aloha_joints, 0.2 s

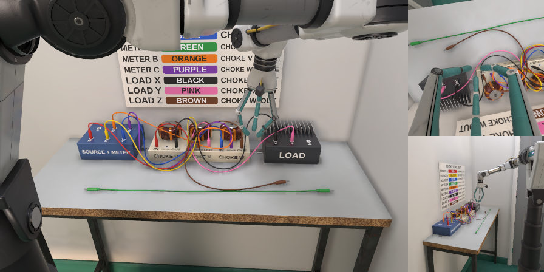R joints 15 89 -34 110 84 -67 -18, 423 -541 152, 7 7 -99, 77 62 10, 25, tips 0 -19 200, 17 9 200, -17 10 199. Torso joints 541. Base. Camera -383 -293 616, 86 -10 -50, -14 -99 -3
[0.255, 1.549, -0.596, 1.912, 1.472, -1.167, -0.322, 0.15, 0.000, -0.019, 0.200, 0.017, 0.009, 0.200, -0.017, 0.010, 0.199, 0.541, 0.000, 0.000, 0.000]

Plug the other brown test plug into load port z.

[0.228, 1.584, -0.619, 1.921, 1.474, -1.159, -0.506, 0.14, 0.000, -0.019, 0.199, 0.017, 0.009, 0.200, -0.017, 0.010, 0.199, 0.541, 0.000, 0.000, 0.000]
